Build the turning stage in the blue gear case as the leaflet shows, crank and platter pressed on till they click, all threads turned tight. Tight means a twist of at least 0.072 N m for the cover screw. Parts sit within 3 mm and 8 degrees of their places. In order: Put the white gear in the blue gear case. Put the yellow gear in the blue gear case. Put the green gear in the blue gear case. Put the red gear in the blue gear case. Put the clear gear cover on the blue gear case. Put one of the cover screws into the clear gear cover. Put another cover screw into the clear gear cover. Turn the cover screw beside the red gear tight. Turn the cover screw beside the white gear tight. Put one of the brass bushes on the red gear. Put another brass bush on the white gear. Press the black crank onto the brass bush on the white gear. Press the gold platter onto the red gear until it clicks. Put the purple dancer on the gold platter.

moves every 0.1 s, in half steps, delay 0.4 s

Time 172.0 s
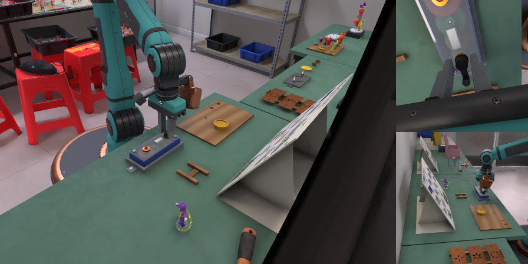C535 R484631433500600500425500566026

R602482571500496500500
R610492579500494498500
R612498581
R612500581502494498500
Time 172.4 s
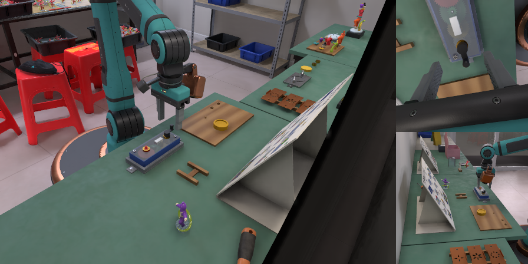C535 R488621435500600499424500565064

R612506581
R609516576502494498500
R589540564
R563560548
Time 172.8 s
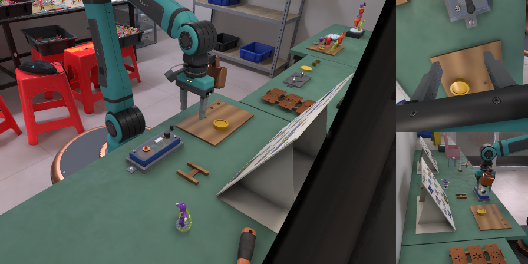C535 R503619445500600499423500564064

R537564528
R517552514
R505530505
hold
